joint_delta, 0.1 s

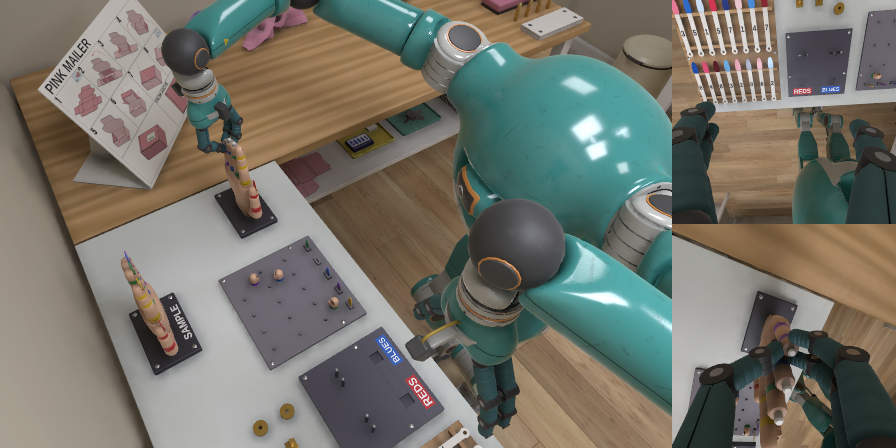R joints 114 81 -82 90 -77 100 4, 511 -361 168, -14 -11 -98, -85 -49 18, 2, tips 0 -8 143, 12 12 146, -12 10 146. L joints 127 87 -67 113 -61 107 -30, 411 255 301, 0 0 -100, 0 -100 0, 126, tips 0 75 145, 12 -74 147, -12 -74 147. Torso joints 400. Base. Camera 641 397 851, -28 -55 -79, -90 44 1

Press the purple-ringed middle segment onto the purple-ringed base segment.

R521504478505509495501498t500532478i500470484m500472485 L501501501500501501500500 B500500500
